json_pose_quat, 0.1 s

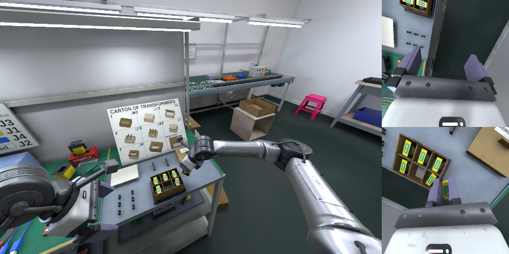R 535 -317 126, 48 15 -87, 29 -96 0, 16. L 485 -10 253, -4 -41 -91, -97 24 -6, 94. Base. Camera 224 -61 609, 61 -57 -55, -69 -73 0
{"right": {"position": [0.535, -0.317, 0.126], "rotation": [0.039, -0.955, -0.143, -0.257], "gripper": 0.016}, "left": {"position": [0.485, -0.010, 0.253], "rotation": [0.146, 0.597, -0.774, 0.153], "gripper": 0.094}, "base": [0.000, 0.000, 0.000]}

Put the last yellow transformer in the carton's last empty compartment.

{"right": {"position": [0.545, -0.276, 0.127], "rotation": [0.002, -0.966, -0.011, -0.259], "gripper": 0.014}, "left": {"position": [0.485, -0.009, 0.253]}}
